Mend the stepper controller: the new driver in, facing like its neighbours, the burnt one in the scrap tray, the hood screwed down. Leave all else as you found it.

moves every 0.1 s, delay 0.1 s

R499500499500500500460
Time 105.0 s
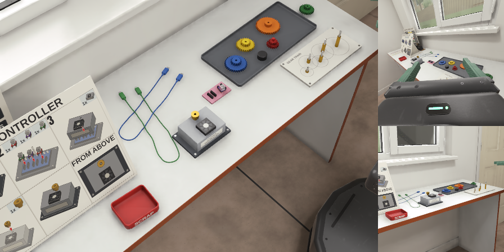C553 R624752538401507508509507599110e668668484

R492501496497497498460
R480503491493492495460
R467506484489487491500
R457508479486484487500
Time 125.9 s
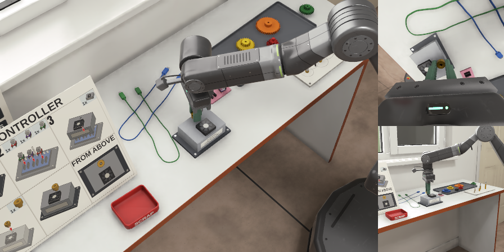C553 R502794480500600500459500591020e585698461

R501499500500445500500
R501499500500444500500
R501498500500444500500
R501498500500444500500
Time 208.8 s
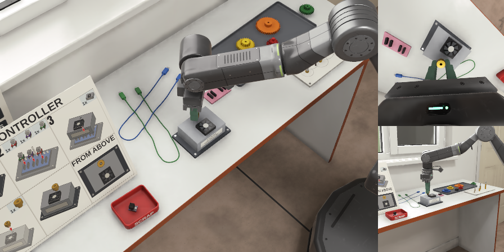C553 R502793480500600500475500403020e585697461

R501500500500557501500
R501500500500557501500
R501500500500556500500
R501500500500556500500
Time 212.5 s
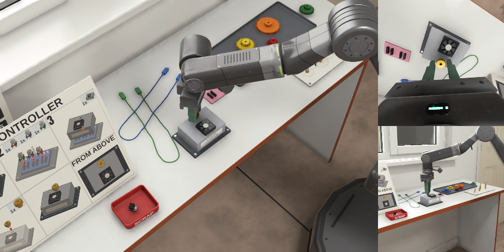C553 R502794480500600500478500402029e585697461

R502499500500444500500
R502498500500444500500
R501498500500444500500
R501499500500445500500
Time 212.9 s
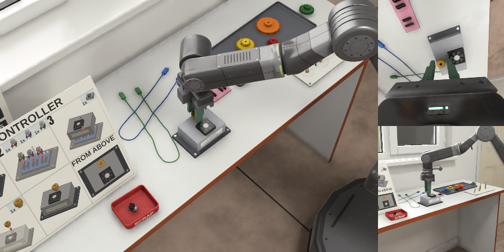C553 R502794480500600500558500419029e585697461

R501499500500445500500
R501499500500444500500
R501499500500444501500
R501499500500444501500
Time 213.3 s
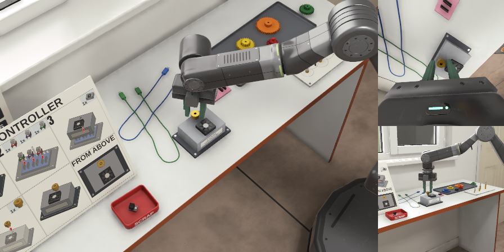C553 R502793480501600500599499489029e585698461

R501499501500444500500
R501499501500445500500
R501499500500445500500
R501498500500444500500
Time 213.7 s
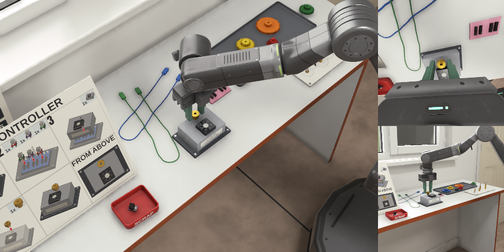C553 R502794480500600500575500566029e585698462

R501499500500456500500
R501499500500479501500
hold
hold
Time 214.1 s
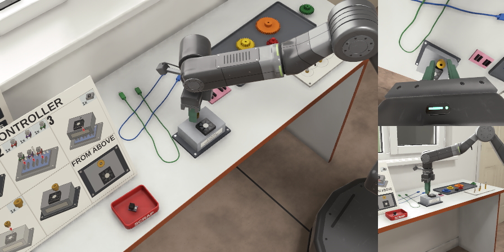C553 R502794480500600500524500597029e585697461

R501499500500500500470
hold
hold
hold
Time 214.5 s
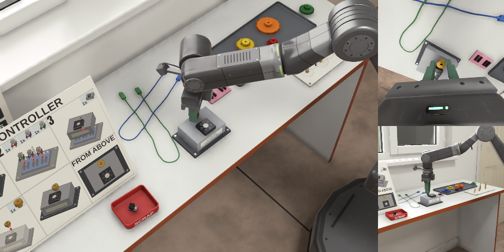C553 R502793480500600500523500597021e585697461

hold
hold
R501499500500513500500
R501499500499535500500
R501499500499550500500
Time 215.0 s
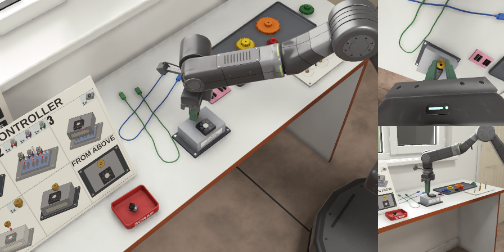C553 R502793480500600500531500595020e585697461

R501499499500555500500
R501499499500556500500
R501499499500556500500
R501499499500556500500
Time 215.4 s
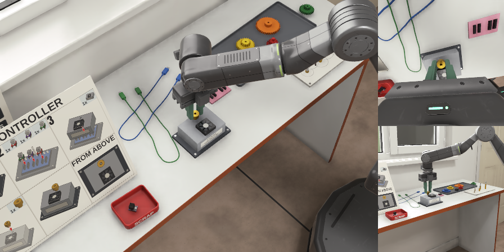C553 R502793480500600500589500545020e585697462

R501499499500556500500
R501499499500556501500
R500499499500556501500
R500499499500555500500
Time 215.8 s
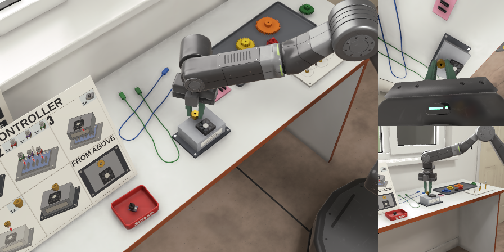C553 R502793480500600500593500464020e585697461

R500499499500555500500
R500499499500556501500
R500499499500556501500
R500499500500556501500
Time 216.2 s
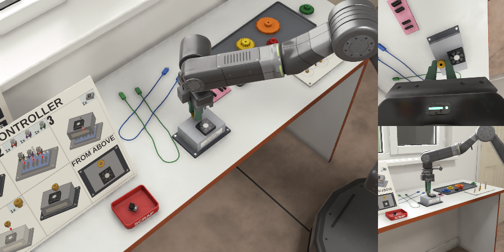C553 R502793480501600500536500407020e585697461

R500499500500556501500
R499499500500556501500
R499499500500556501500
R500499500500555501500
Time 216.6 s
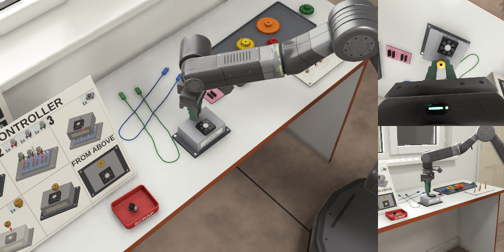C553 R502794480501600500454500411020e585698461

R500499500500555501500
R500499500500556501500
R500499501500556500500
R500499501500556500500
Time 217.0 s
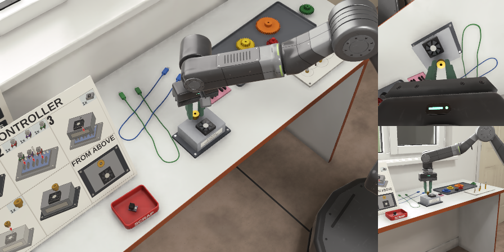C553 R502794480500600500403500474020e585697461

R500499501501556500500
R501499501501556500500
R501499501501556500500
R501499501500556500500
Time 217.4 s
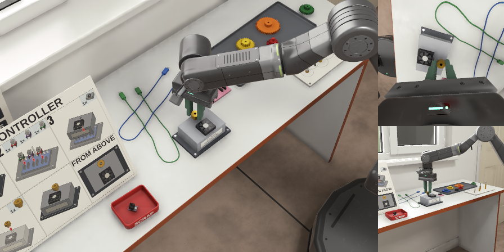C553 R502794480501600500416501555020e585698461

R501499500500555500500
R501499500501543500500
R501499500500521500500
hold
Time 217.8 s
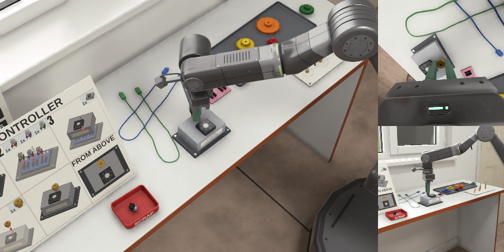C553 R502794480500600500478500597020e585698462

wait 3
R502499500
hold
hold
R502499500500500500510
hold
hold
